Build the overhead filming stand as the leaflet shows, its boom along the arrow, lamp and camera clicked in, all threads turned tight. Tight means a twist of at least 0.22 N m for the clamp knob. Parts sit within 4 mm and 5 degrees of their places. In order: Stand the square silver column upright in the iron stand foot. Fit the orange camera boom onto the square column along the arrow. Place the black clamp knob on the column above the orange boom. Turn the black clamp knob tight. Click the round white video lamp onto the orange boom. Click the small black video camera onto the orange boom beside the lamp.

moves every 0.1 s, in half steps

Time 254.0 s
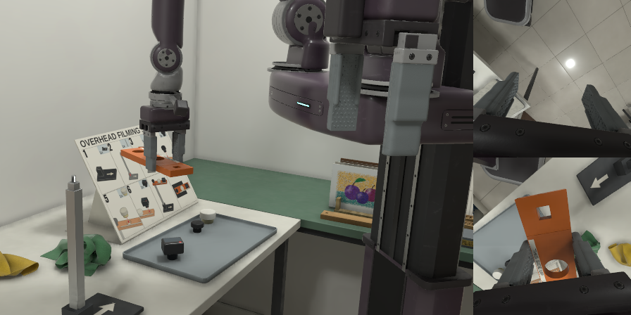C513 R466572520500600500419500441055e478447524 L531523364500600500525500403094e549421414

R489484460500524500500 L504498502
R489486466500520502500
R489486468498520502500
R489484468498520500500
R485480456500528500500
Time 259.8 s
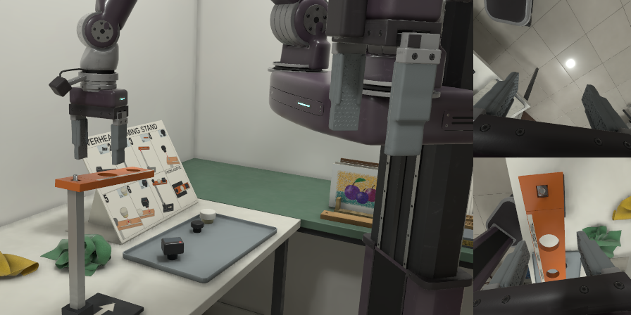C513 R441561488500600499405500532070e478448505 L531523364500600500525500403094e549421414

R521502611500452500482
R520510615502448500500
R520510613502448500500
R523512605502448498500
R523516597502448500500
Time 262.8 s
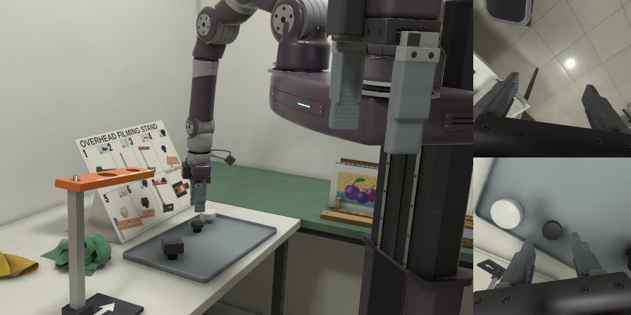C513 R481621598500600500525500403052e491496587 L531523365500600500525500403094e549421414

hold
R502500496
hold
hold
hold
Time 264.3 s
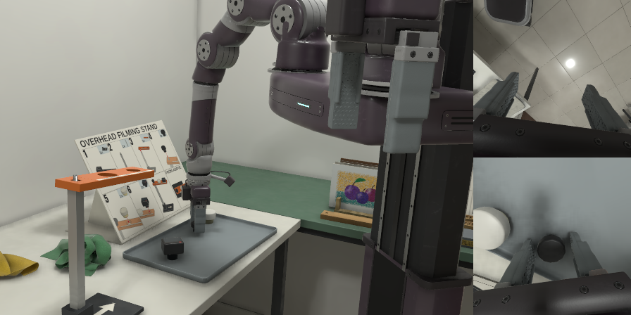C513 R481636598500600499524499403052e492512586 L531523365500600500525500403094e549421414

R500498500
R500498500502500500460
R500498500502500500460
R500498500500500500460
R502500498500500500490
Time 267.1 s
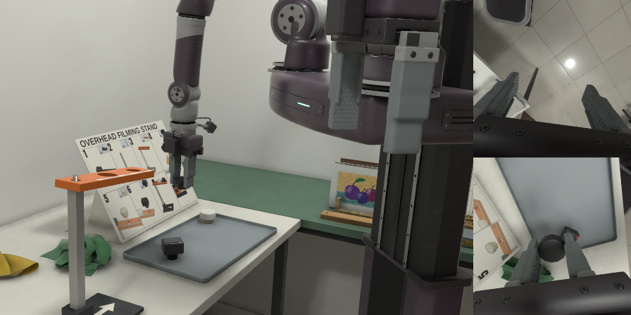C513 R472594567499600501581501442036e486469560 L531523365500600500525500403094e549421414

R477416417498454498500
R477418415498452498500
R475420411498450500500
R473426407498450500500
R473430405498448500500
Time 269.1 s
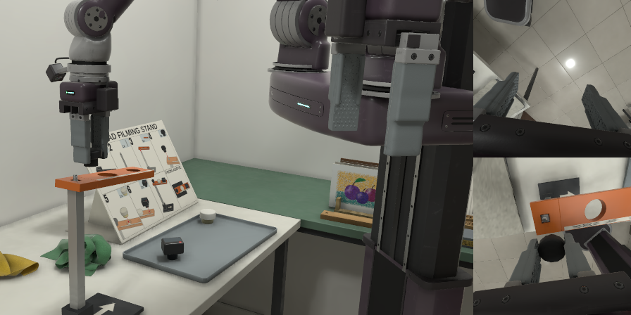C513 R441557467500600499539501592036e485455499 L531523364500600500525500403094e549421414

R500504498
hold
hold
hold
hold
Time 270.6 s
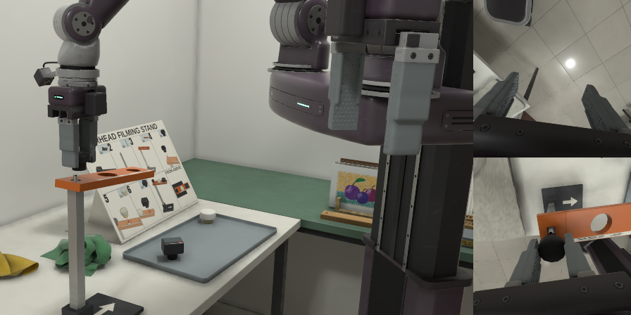C513 R436559469499600499538501593036e482459499 L531523364500600500525500403094e549421414

R492506506
R498508502
R502510502
R502512504
R502510504
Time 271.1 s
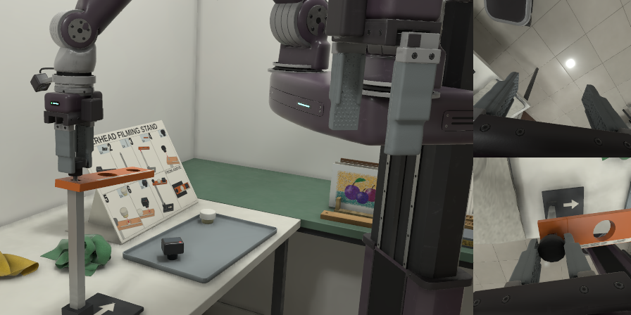C513 R434562469499600499538501593036e480461499 L531523364500600500525500403094e549421414

R502506502
R502504502
hold
hold
R502500502498542500500
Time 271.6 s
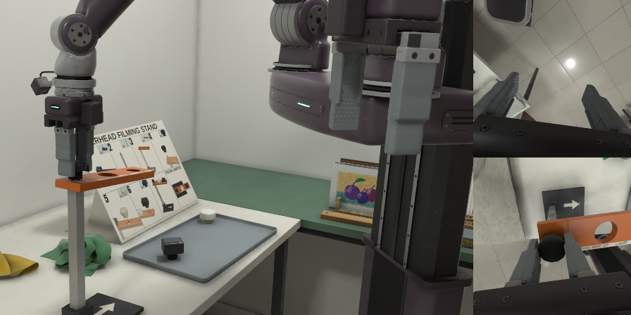C513 R434563469499600499538502593036e480462499 L531523364500600500525500403094e549421414

R502500502498586498500
R500500502498604498500
R502500502498606498500
R502500504498606498500
R502500502498606498500
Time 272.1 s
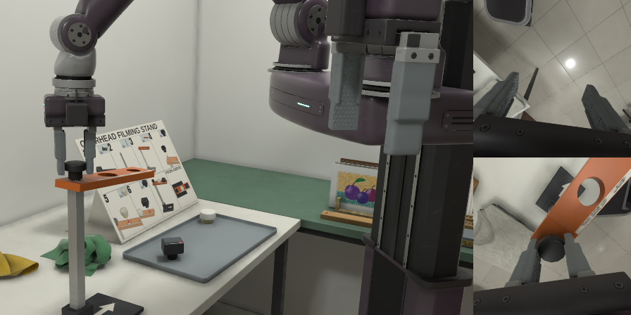C513 R434563469499600499596501527036e480462499 L531523364500600500525500403094e549421414

R502500502498604498500
R502500502498604498500
R502500504498604498500
R502500504498604498500
R502500502498606498500
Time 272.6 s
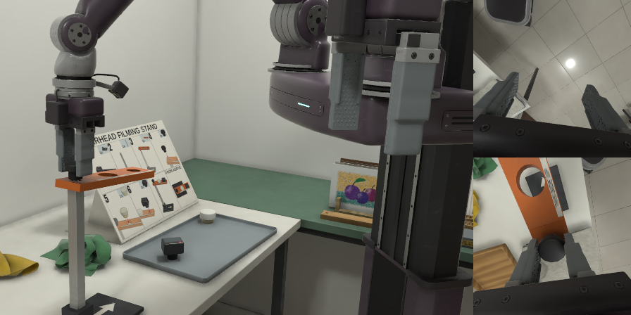C513 R434563469499600498576500435036e480461499 L531523364500600500525500403094e549421414

R502500502498606498500
R502500502498604498500
R502500502498604498500
R502500502498604498500
R502500502498606498500
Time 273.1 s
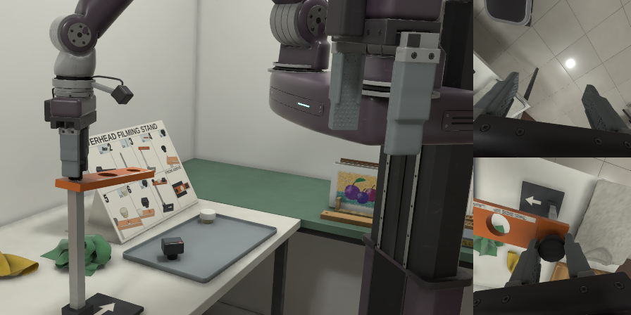C513 R434563469499600499487499401036e480461498 L531523364500600500525500403094e549421414

R502500502498606498500
R502500502498604500500
R502500502498604500500
R502500502498606500500
R500500502498604500500
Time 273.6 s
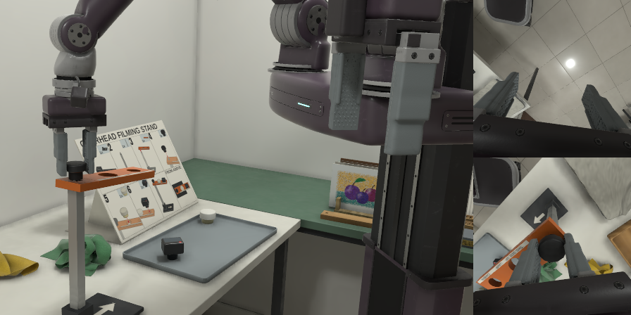C513 R434563469499600499415499448036e480461498 L531523364500600500525500403094e549421414

R500500502498604500500
R500498502498604500500
R500498502498606500500
R500498502498606500500
R502498502498598500500
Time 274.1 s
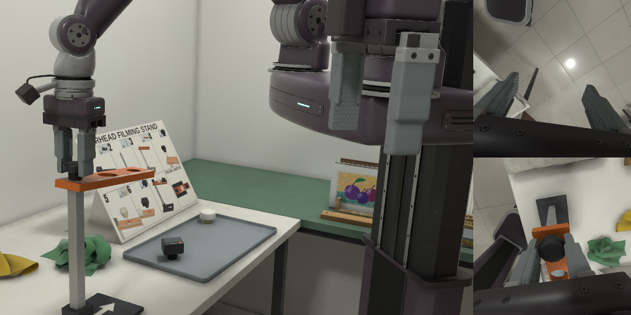C513 R434563469500600499414500552036e479461498 L531523364500600500525500403094e549421414

R502498502498560500500
hold
hold
hold
R500498502500500500513
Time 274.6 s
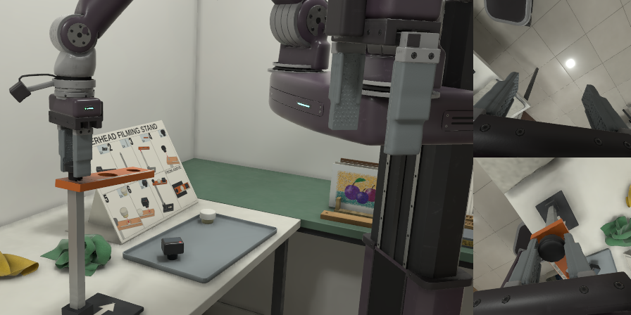C513 R434563469499600499431501572036e480461498 L531523364500600500525500403094e549421414

hold
hold
hold
R502500504500476502500
R502500504500432502500
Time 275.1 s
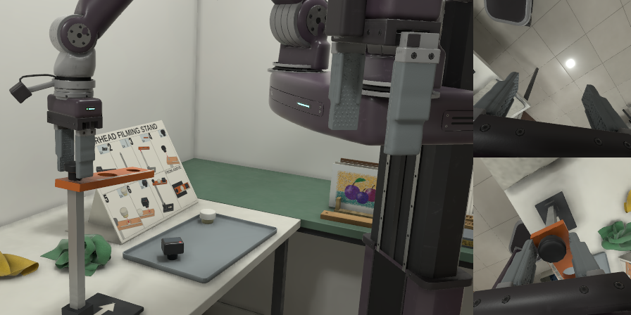C513 R434563469499600499421500562049e479461498 L531523364500600500525500403094e549421414

R502498502500400502500
R502498502500390502500
R502498502502390502500
R502498504502390502500
R502498502500390502500
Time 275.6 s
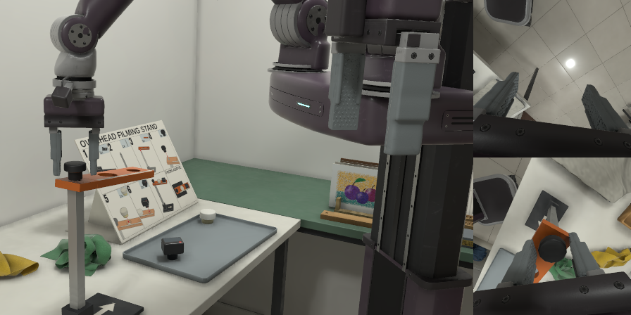C513 R434563469499600499406498465049e480461498 L531523364500600500525500403094e549421414

R502498502500390500500
R502498504502390502500
R500498504502388502500
R502498502502388502500
R502498502500390502500
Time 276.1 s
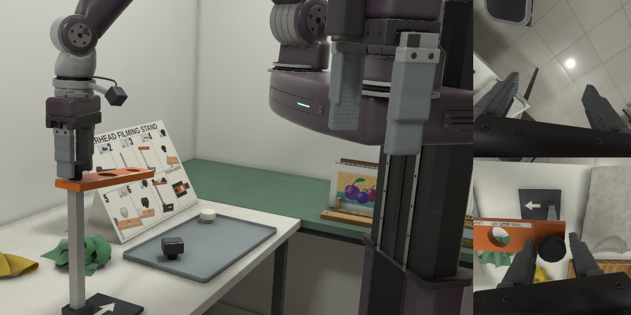C513 R434563469499600499484498401049e480461498 L531523364500600500525500403094e549421414

R502498502500390502500
R502498504502390502500
R502498504502390502500
R502498502502390502500e502508502 Le500498500
R502500502502390502500
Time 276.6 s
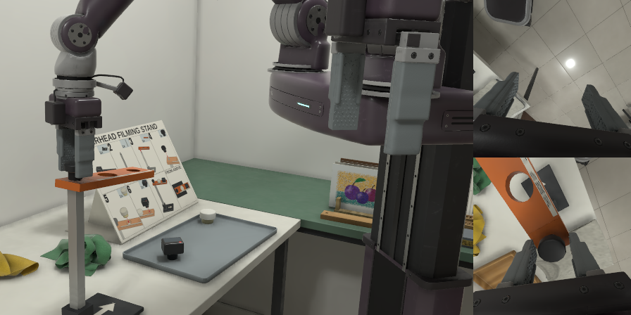C513 R434563469499600498577500436049e480461499 L531523364500600500525500403094e549421414

R502500502502390502500
R502498504502390502500
R502498504502390502500
R502498502502390502500
R502498502500388502500
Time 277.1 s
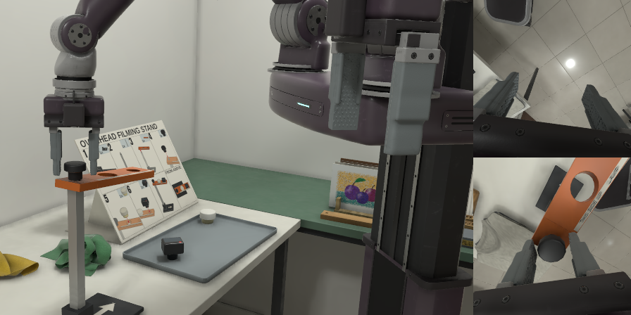C513 R434563469499600499594501534049e480461498 L531523364500600500525500403094e549421414

R502498502500388502500
R500498504502390502500
R500498502502390502500
R502498502500390502500
R502500502500408502500
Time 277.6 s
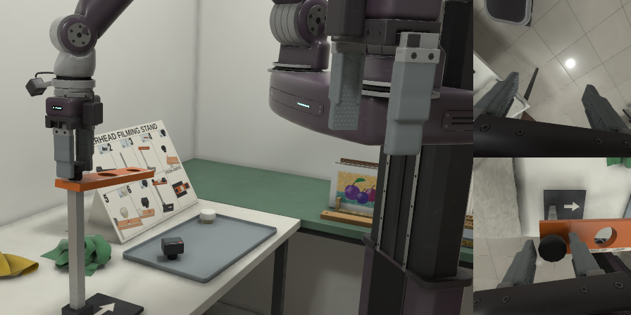C513 R434563469499600498528502596049e480461498 L531523364500600500525500403094e549421414

R502500504500440502500
R502500504500468500500
R502498502500488500500
hold
hold
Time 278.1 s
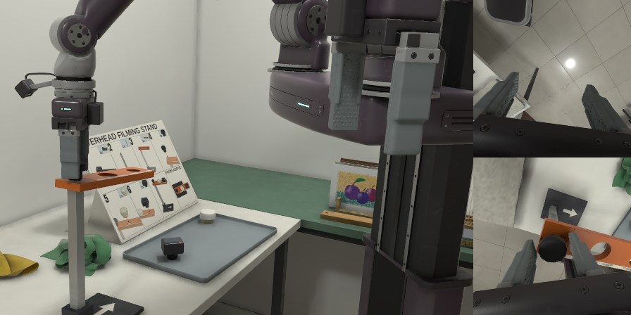C513 R434563469499600498498502600049e480462498 L531523364500600500525500403094e549421414

R502500504500500500481
hold
hold
hold
R502498502500524500500
R502498502500566500500
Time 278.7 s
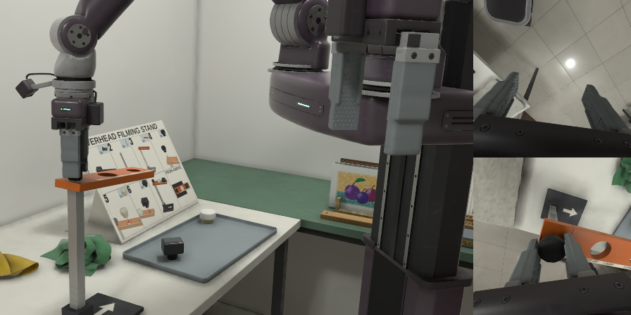C513 R434563469499600498505502600036e480462498 L531523364500600500525500403094e549421414

R502498502498596498500
R502498502498604498500
R500498502498604498500
R502498502498604498500
R502498504498606498500
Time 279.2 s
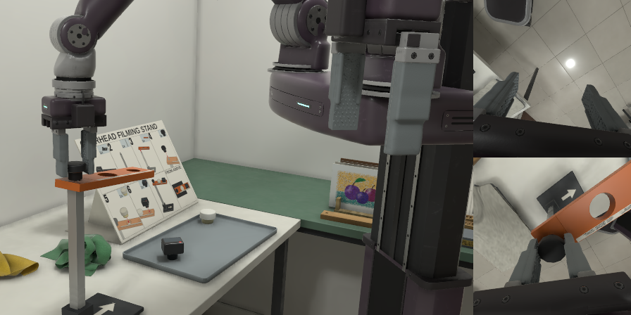C513 R434563469499600498584502555036e480461498 L531523364500600500525500403094e549421414

R502498502500606498500
R502498502500604498500
R502498504498604498500
R502498504498606498500
R502498502498606498500
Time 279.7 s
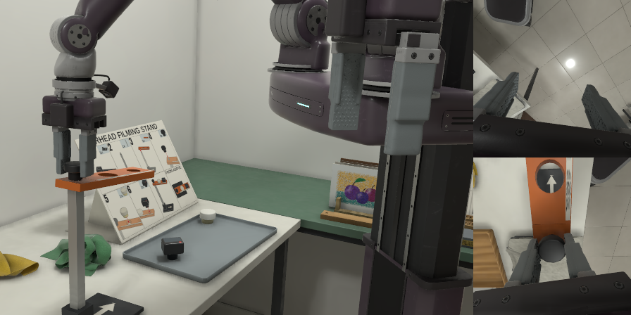C513 R434563469499600498592500460036e479461498 L531523364500600500525500403094e549421414

R502498502498604498500
R502498502498604498500
R502498502498606498500
R502498502498606498500
R502498502498604498500
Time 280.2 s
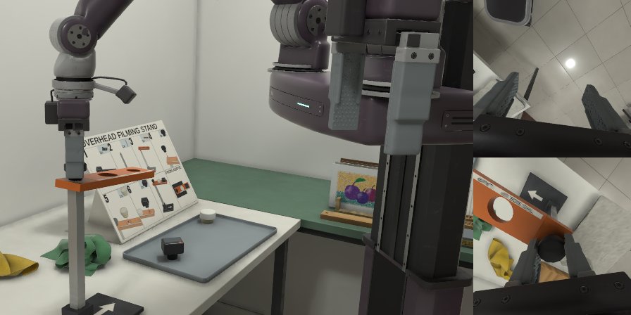C513 R434563469499600499516499401036e479461498 L531523364500600500525500403094e549421414

R502498502498604498500
R502498502498606500500
R502498502498606500500
R502496502498604500500
R502496502496604500500
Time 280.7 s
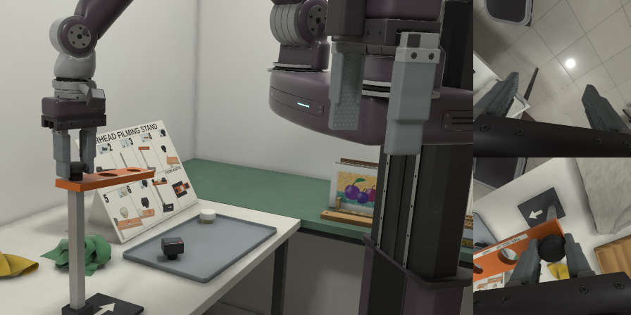C513 R434564469499600499427499432036e479461498 L531523364500600500525500403094e549421414

R502496502496604500500
R500496502498604498500
R500496502498606498500
R502496502498606500500e504504502 Le500498500
R502496502498604500500
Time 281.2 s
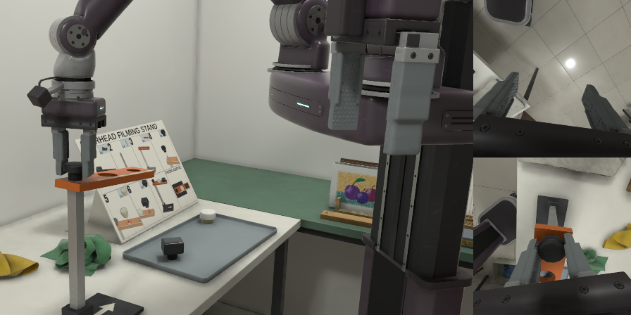C513 R434564469500600498403500524036e480462498 L531523364500600500525500403094e549421414

R502496502498604500500
R502496502500582500500
R500496502500540500500
hold
R502496504
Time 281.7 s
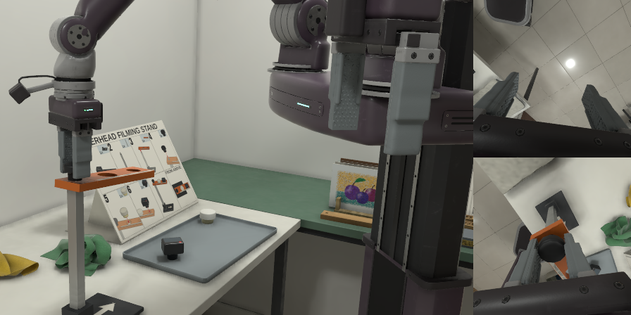C513 R434564469499600499431501573036e480462498 L531523364500600500525500403094e549421414

hold
R502496502500500500513
hold
hold
hold
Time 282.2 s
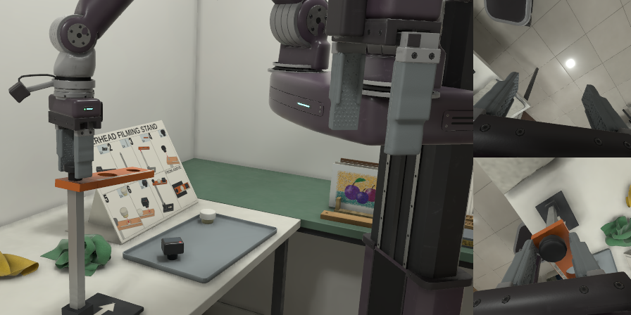C513 R434563469499600499431501573049e480462498 L531523364500600500525500403094e549420414

R502500504500474500500
R502500504500430502500
R502498504500400502500
R502498502500392502500
R502498502502390502500
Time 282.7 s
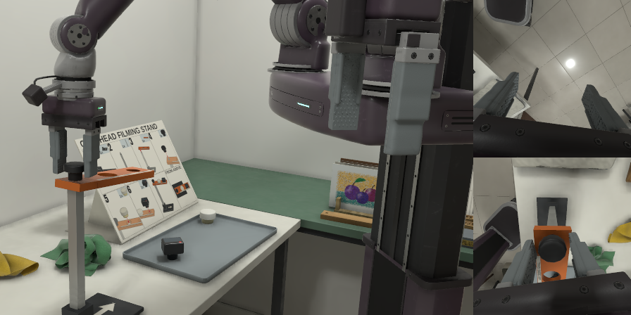C513 R434563469499600498401499516049e480461498 L531523364500600500525500403094e549421414

R502498504502388502500
R502498502500390502500
R502498502500390502500
R502498504502390502500
R502498504502390502500
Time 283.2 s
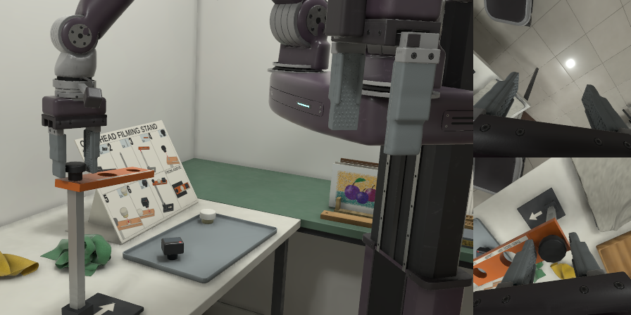C513 R434563469499600498436498423049e480461498 L531523364500600500525500403094e549421414

R502500502502390500500
R502498502502388500500
R502498502500390502500
R502498502500390502500
R502498504502390502500
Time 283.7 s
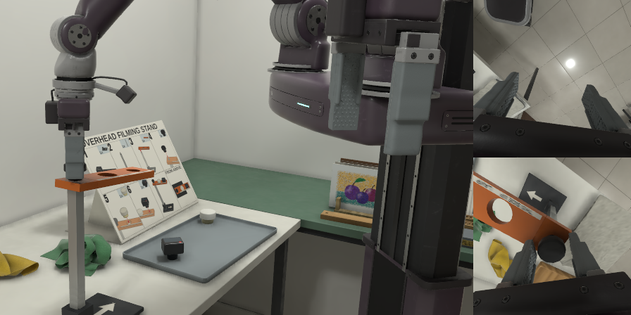C513 R434563469499600498535499406049e480461498 L531523364500600500525500403094e549421414

R502498504502390502500
R500498502500390502500
R500498502500390502500
R502498502502390502500
R502498504502390502500
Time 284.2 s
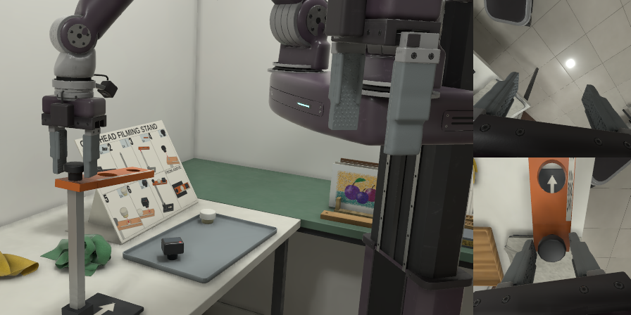C513 R434563469499600498598500483049e479461498 L531523364500600500525500403094e549421414

R502498504502390502500
R502498502500388502500
R502498502500390502500
R502498504500390502500
R502498502502390502500
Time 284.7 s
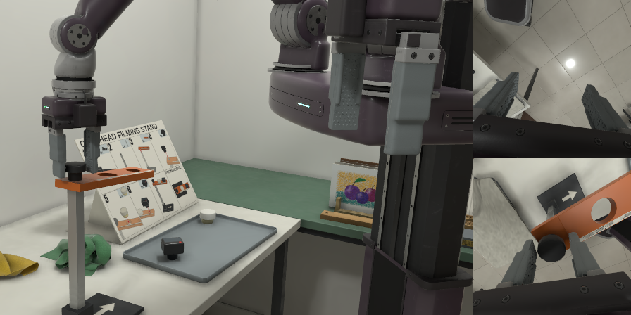C513 R434563469500600498564502576049e479461498 L531523364500600500525500403094e549421414

R500498502502390502500
R500500502500408502500
R502500504500438502500
R504500504500468502500
hold
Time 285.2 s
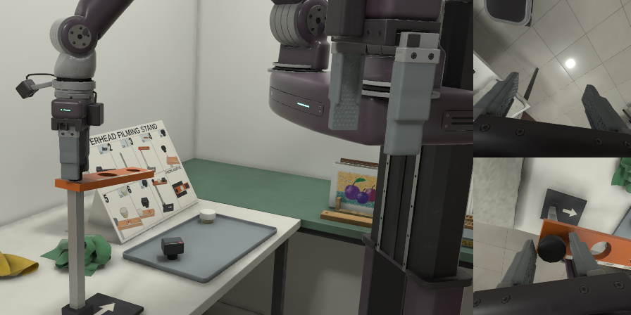C513 R434564469499600499499501600049e479461498 L531523364500600500525500403094e549421414

R502498502498498500500
R500498502
R500498502500500500481
hold
hold
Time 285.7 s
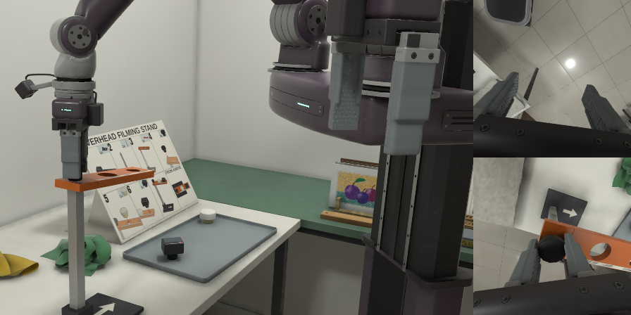C513 R434564469499600498498502600036e479461498 L531523364500600500525500403094e549421414

hold
R502498502500524500500
R502498502500566498500
R502498504498596498500
R502498504498604498500
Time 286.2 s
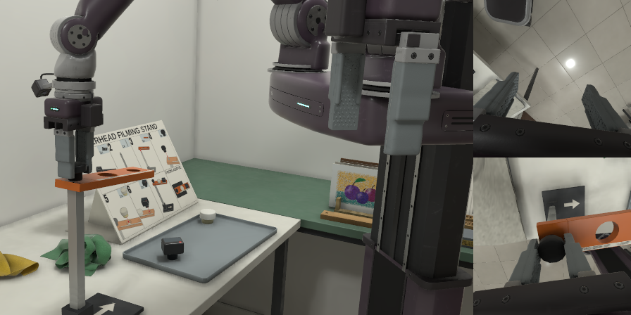C513 R434564469499600498548502588036e479461498 L531523364500600500525500403094e549421414

R502498502500604498500
R502498502500604498500
R502498502498606498500
R502498504498606498500
R502498504498604498500
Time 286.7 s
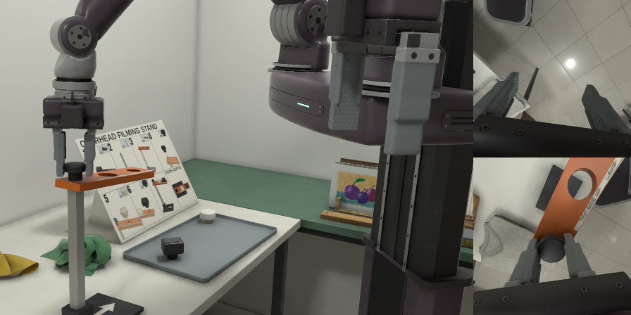C513 R434564469499600498600501508036e479461498 L531523364500600500525500403094e549421414

R502498502498604498500
R502498502498606498500
R502498502498606498500
R502498502498604498500e504508502 Le500498500
R502498502498604498500
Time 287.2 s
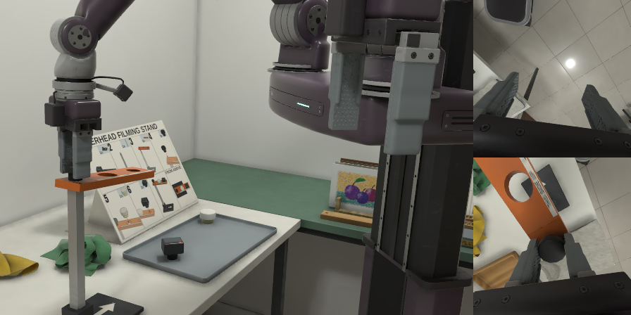C513 R434564469499600499569500428036e480462498 L531523364500600500525500403094e549420414

R502498502498606498500
R502498502498604498500
R502498502498604498500
R502498502496606498500
R502496502496606498500
